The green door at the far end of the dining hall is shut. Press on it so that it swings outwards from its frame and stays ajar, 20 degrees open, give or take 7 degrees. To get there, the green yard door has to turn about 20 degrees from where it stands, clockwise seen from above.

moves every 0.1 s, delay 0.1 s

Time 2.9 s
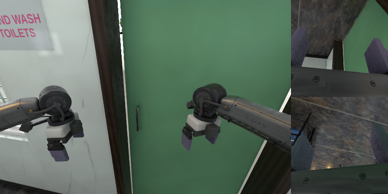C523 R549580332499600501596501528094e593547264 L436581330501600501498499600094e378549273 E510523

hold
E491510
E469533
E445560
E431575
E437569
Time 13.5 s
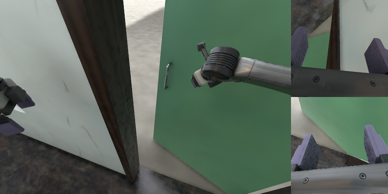C543 R562572353522573565588456519082e619542276 L406574307501600501467499594094e369541235 E491543

R497500491
hold
hold
hold
hold
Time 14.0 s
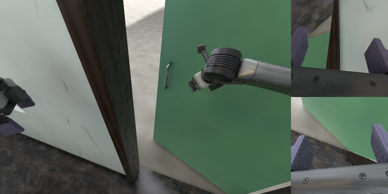C543 R561572350522574564588457520094e619542276 L406574307501600501467499594094e369541235 E491543

hold
hold
hold
hold
hold
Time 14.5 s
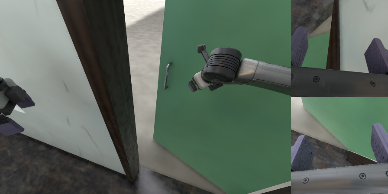C543 R561572350522574564588457520094e619542276 L406574307501600501467499594094e369541235 E491543

hold
hold
hold
hold
hold
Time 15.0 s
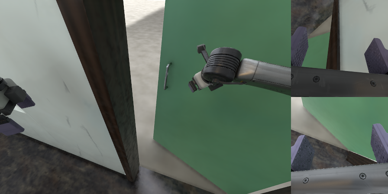C543 R561572350522574564588457520094e619542276 L406574307501600501467499594094e369541235 E491543

hold
hold
hold
hold
hold
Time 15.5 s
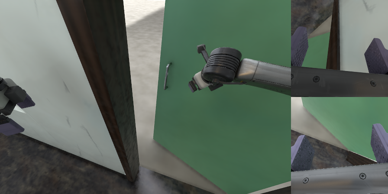C543 R561572350522574564588457520094e619542276 L406574307501600501467499594094e369541235 E491543

done
